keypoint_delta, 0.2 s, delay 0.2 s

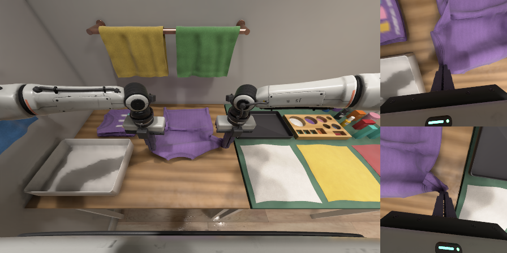R 160 490 305, 0 100 1, 100 0 0, 3. L -160 473 284, -6 100 0, 100 6 -1, 3. Base. Head 0 50. Camera 1337, 0 77 64, 100 0 0

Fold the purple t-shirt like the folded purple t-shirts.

R493463495506499499497499499 L492448484478500500487498500 B500500500
